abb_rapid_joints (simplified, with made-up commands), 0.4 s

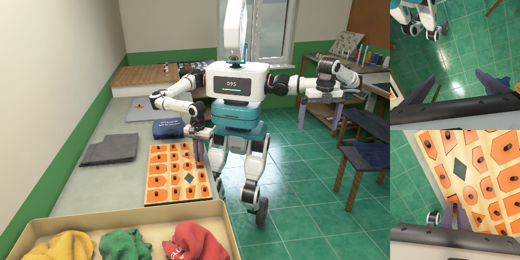R joints 81 21 -79 92 -98 98 72, 465 -61 833, 0 0 -100, -4 -100 0, 13. L joints 161 84 -131 112 -72 115 -129, 320 430 1015, 0 0 -100, -35 94 0, 128. Torso joints 275. Base. Camera 1416 368 1529, -80 -38 -46, -40 91 -4
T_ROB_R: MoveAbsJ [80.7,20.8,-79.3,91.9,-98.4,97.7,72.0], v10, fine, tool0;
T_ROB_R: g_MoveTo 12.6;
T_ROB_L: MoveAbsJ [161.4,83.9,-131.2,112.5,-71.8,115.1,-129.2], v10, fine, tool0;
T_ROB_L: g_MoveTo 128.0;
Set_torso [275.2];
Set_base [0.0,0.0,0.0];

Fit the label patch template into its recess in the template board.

T_ROB_R: MoveAbsJ [79.5,20.9,-80.1,91.8,-99.5,96.5,71.8], v40, fine, tool0;
T_ROB_R: g_MoveTo 6.6;
